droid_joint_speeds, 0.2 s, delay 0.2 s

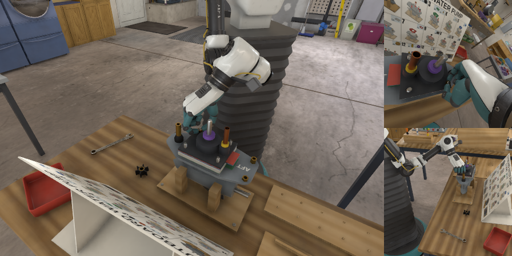R joints 16 1 95 -36 -101 70, 444 -341 193, 0 0 -100, 16 -99 0, 2, tips 18 33 106, 19 58 108, 7 43 73, -10 40 64, -21 39 58. Torso joints 450. Base. Camera 890 -466 562, -77 18 -61, 22 98 1

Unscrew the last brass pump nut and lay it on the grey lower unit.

[-0.30, 0.38, 0.43, 0.91, 0.41, -0.95, 1.00, -0.005, -0.030, 0.023, -0.008, 0.030, 0.026, 0.000, 0.000, 0.000, 0.000, 0.000, 0.000, 0.000, 0.000, 0.000, 0.000, 0.000, 0.000, 0.00]
